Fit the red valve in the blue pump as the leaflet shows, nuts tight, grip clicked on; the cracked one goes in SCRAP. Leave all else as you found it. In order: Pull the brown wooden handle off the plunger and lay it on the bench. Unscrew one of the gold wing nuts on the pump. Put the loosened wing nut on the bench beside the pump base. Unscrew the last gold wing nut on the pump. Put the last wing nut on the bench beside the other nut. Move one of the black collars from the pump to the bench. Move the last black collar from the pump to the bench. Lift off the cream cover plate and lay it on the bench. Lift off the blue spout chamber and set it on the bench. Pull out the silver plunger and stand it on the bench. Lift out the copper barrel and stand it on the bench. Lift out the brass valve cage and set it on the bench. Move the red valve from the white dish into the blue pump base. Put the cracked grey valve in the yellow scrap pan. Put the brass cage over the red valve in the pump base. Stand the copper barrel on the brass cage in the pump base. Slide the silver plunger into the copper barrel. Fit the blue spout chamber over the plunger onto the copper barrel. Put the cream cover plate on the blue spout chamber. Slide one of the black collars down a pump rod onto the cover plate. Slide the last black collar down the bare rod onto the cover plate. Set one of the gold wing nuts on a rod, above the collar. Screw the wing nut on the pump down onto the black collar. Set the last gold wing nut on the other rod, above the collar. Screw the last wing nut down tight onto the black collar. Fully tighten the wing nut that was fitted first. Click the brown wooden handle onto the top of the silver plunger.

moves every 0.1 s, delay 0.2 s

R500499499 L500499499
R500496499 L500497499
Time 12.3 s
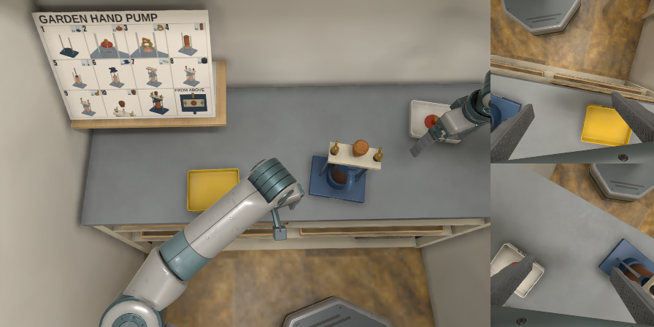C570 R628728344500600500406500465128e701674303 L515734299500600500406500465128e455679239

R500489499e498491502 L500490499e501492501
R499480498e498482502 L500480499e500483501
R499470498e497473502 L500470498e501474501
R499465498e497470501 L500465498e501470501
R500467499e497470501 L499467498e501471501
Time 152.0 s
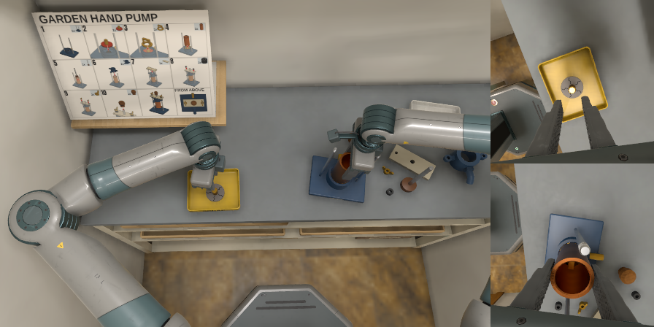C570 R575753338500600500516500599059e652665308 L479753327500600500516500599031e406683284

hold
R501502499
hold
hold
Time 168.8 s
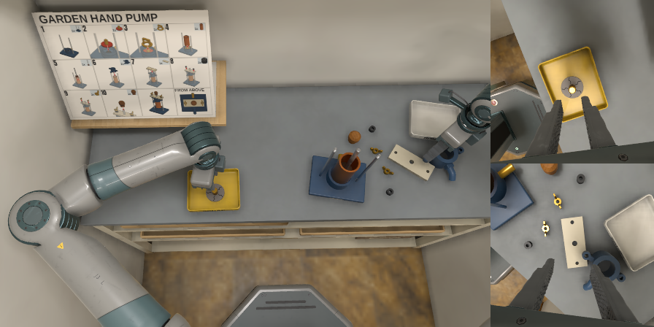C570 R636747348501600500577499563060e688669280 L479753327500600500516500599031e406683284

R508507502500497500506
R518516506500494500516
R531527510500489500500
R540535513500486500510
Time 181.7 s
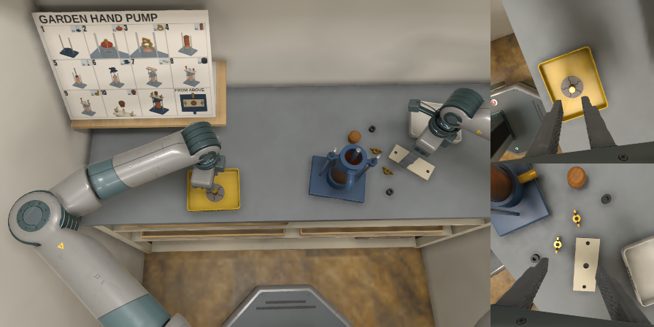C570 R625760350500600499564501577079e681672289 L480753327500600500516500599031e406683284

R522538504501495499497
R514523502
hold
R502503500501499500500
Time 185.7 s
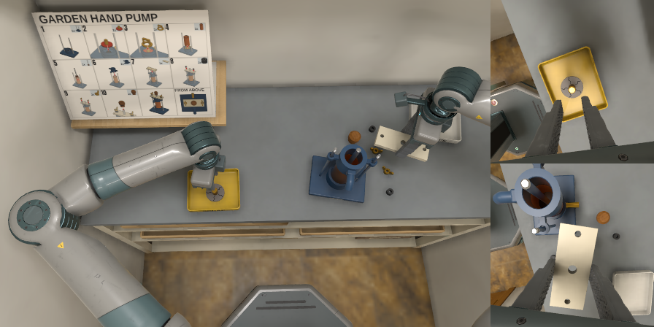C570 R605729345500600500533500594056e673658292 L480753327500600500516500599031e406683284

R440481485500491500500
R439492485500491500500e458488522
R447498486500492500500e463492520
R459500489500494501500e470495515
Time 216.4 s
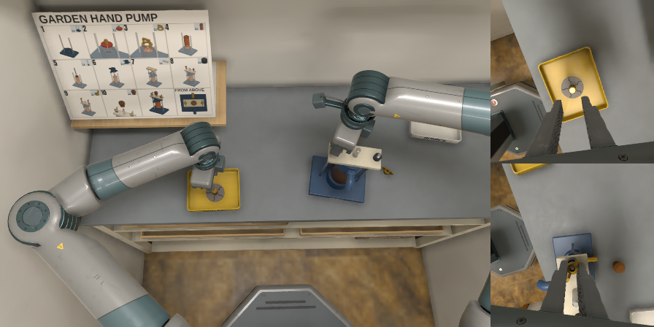C570 R561726340500600500542500591016e639647307 L479753327500600500516500599031e406683284

R501499499500500500500
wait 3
R501499499500500500528
hold
hold
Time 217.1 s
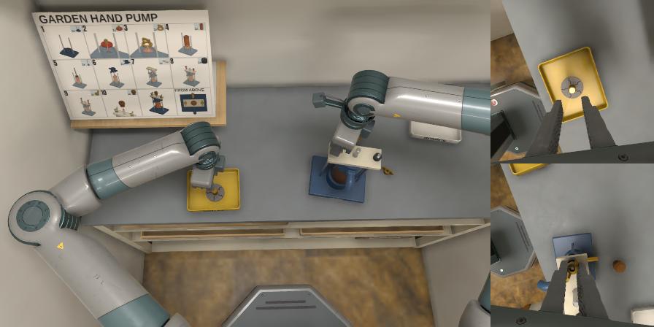C570 R561726340500600499543500590016e639646307 L479753327500600500516500599031e406683284

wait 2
R499495503
R497491508501500500500
R489490518501497500500
R482493527501492500500
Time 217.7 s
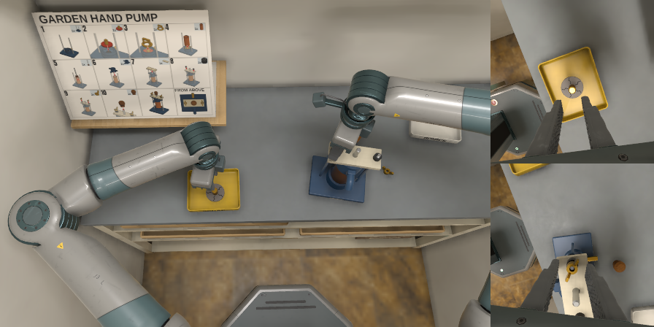C570 R562726340500600499543501590044e639646307 L479753327500600500516500599031e406683284

R490497531500487500500
R506499530500484500500
R526500518500484500500
R540499504501484500500
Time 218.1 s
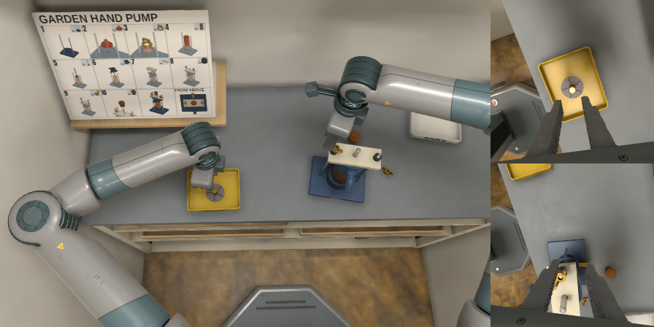C570 R557724348500600500537500593044e633648309 L479753327500600500516500599031e406683284

R539500486501484500500
R527499472501483500500e531500488
R503499467500483500500e512497494
R479499469500483500500e491496502
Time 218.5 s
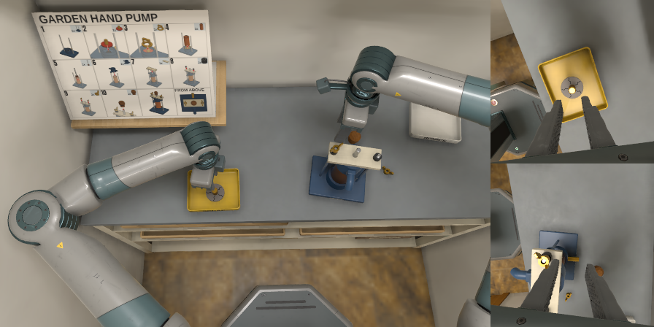C570 R566724351500600500520500598044e640651308 L479753327500600500516500599031e406683284

R461499482499483500500e471499511
R451500497499483500500e457502516
R459500514499484500500e458507517
R474500526500484500500
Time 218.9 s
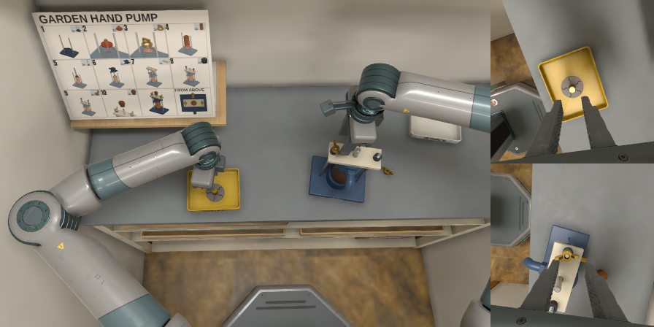C570 R564724342500600501501499600044e641649307 L480753327500600500516500599031e406683284

R500500530500484501500
R523500527501484501500
R537499514501484501500
R541500498501484500500
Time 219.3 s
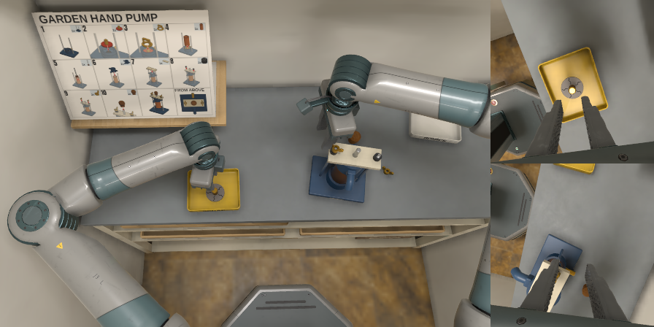C570 R554724348501600500483501599044e630651312 L479753327500600500516500599031e406683284

R529499480500483500500
R510499467500483500500
R486499463500483500500
R466499467500484499500e479495505
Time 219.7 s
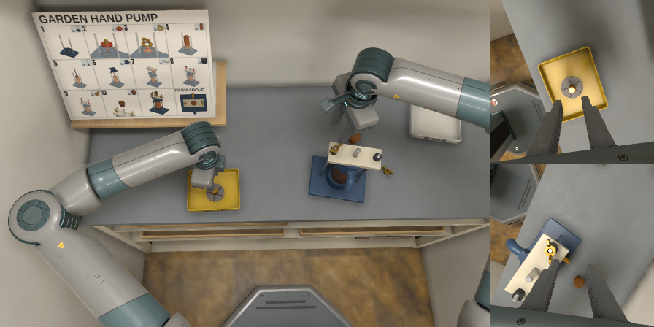C570 R565724351500600500466500594044e640654310 L480753327500600500516500599031e406683284

R457500482500484499500e464497511
R457500499499484500500e459501513
R473500518499483500500
R493500531499483500500
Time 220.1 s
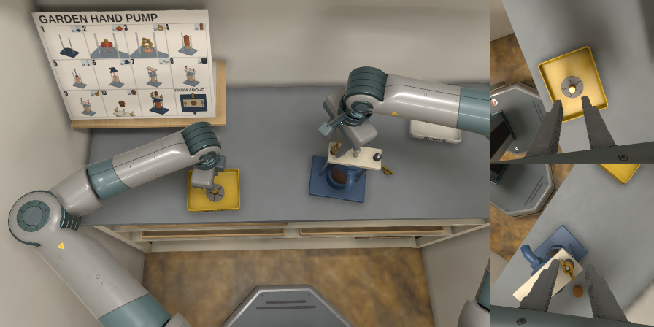C570 R558724341500600501449500586044e637653310 L480753327500600500516500599031e406683284

R515499533500483501500
R532499526501484501500
R537500508501484501500
R533500487501484500500
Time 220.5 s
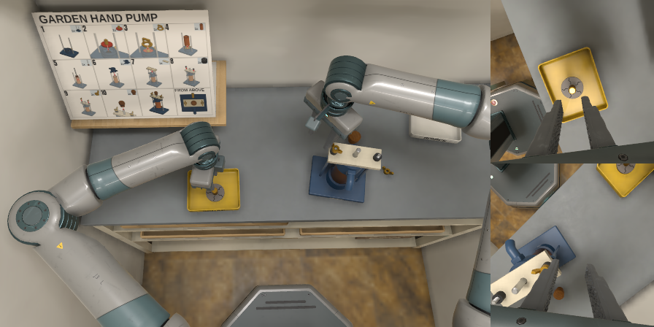C570 R552725348500600499434501575044e630655313 L479753327500600500516500599031e406683284

R516500468500483500500
R497499456500483499500
R478499458500483500500e491495501
R466499468500484499500
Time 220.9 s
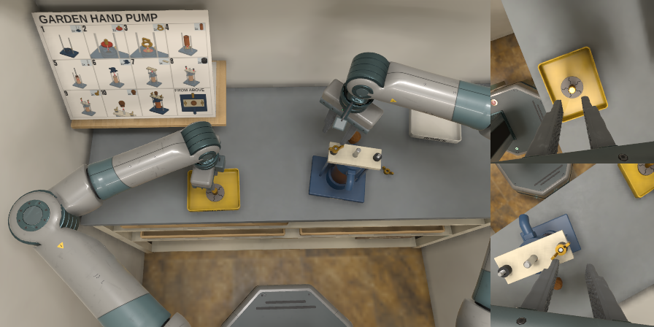C570 R562725348499600500422500563044e639657311 L479753327500600500516500599031e406683284

R464499490499484500500
R470500511499484500500
R486500529499484500500
R504500538500484500500
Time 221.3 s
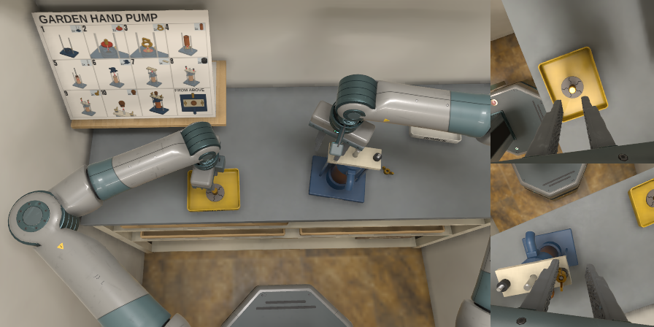C570 R554725337500600501412500547044e635655312 L479753327500600500516500599031e406683284

R521499531501484501500
R533500517501483501500
R534499492501483501500
R528499470500483500500e531499490
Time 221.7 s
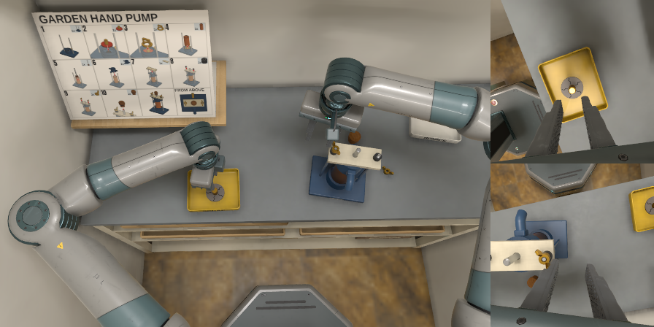C570 R551725347500600499405500531044e630659314 L479753327500600500516500599031e406683284

R510499458500484500500
R493499455500484499500
R486500465500488499500
R489500478
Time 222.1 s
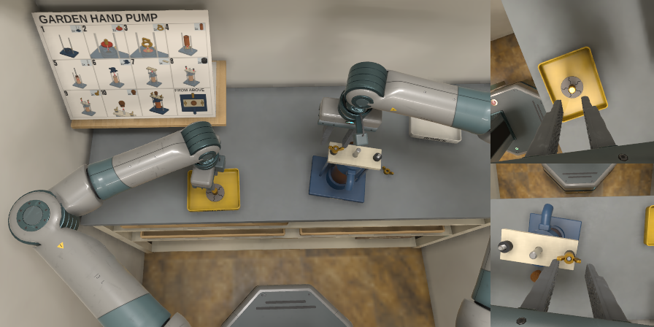C570 R560725342499600500401499513044e640659312 L480753327500600500516500599031e406683284

R495500490499497500500
hold
hold
hold
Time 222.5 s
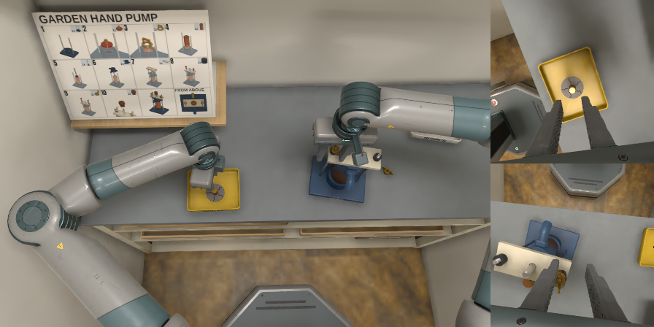C570 R557725334501600500400500502044e639658312 L479753327500600500516500599031e406683284

R502486499500501500500
R506475500500504500500
R516473502500511500500
R527481504500517500500
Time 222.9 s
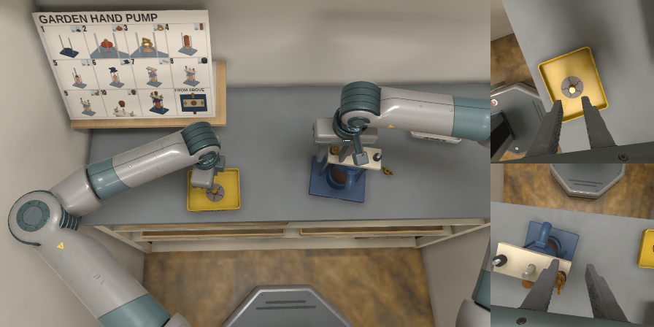C570 R557725334500600500400500502044e639658312 L479753327500600500516500599031e406683284

R535490505500522501500
R539496506500525500497e530497486
R540499506500526500500
R540499506500526500500
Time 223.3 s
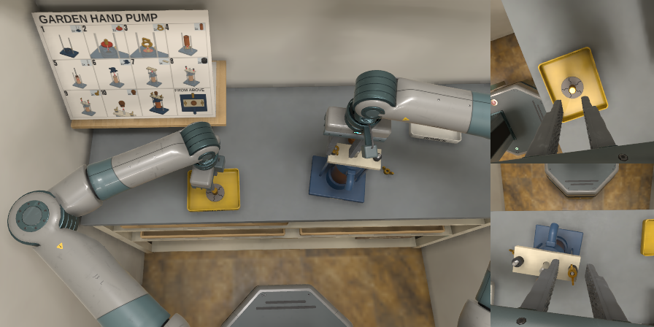C570 R563718335500600500401500517044e644655309 L479753327500600500516500599031e406683284

R540499506500526500500
R540500506500526500500
R540501506500526499500
R539503506500526499500
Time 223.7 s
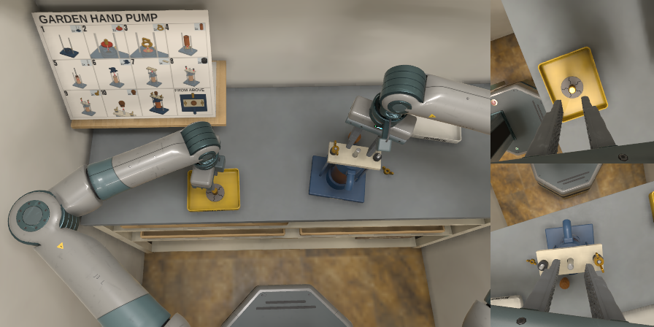C570 R575718337499600500410500544041e654655304 L479753327500600500516500599031e406683284

R538506506500526499500e524503485
R537509505501526500497
R534514505501526500500
R531519504500526500500
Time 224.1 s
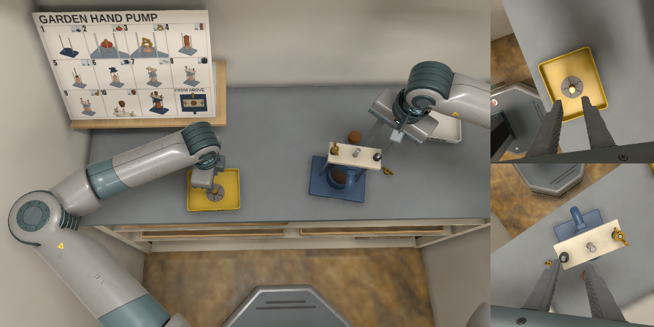C570 R587719340500600500426500568041e662656299 L479753327500600500516500599031e406683284

R525526503500526500500
R520531503500526500500
R516534502500526500500
R514535501500526500500e508514499
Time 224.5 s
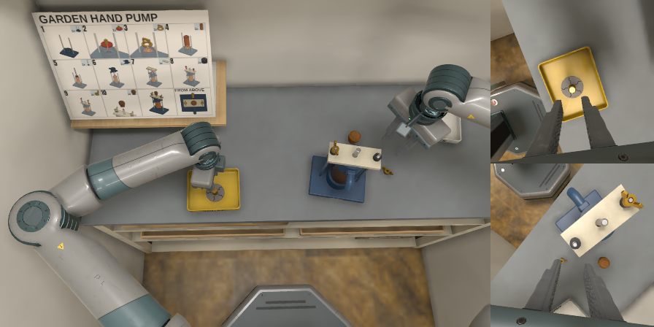C570 R598724341500600500449500586038e669659295 L480753327500600500516500599031e406683284

R513536501500526500500e506514500
R512536501501525500497e506514500
R513537501501525500500e506516500
R513537501500526500500
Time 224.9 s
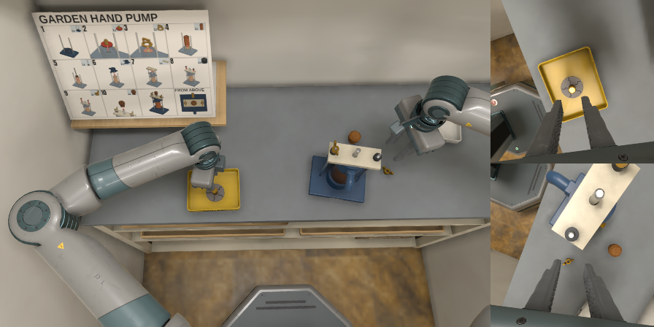C570 R602735342500600500475500597038e673663294 L480753327500600500516500599031e406683284

R512536501500526500500
R512536501500526500500
R512537501500526500500
R512537501501526500500
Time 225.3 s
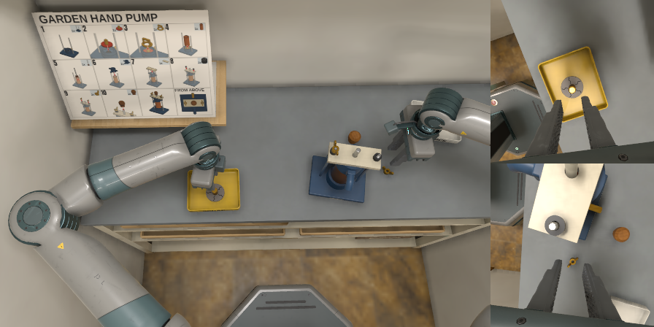C570 R606747343500600500503500600035e675668294 L480753327500600500516500599031e406683284

R513537501501526500500
R512536501501526500497
R512536501500526500500e503516501
R512535501500525500500e501515502
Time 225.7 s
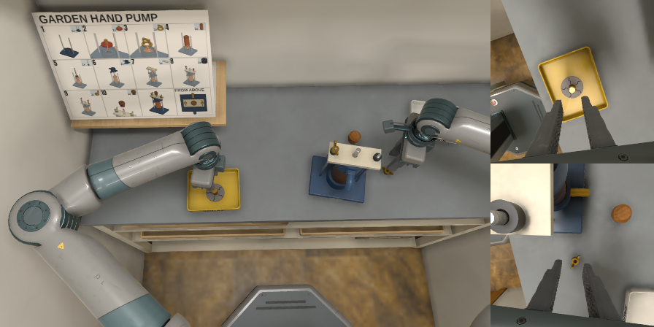C570 R610759344500600500532500595035e677674293 L480753327500600500516500599031e406683284

R511530501500521500500
R508524501501517500500
R505515500501511500500
hold
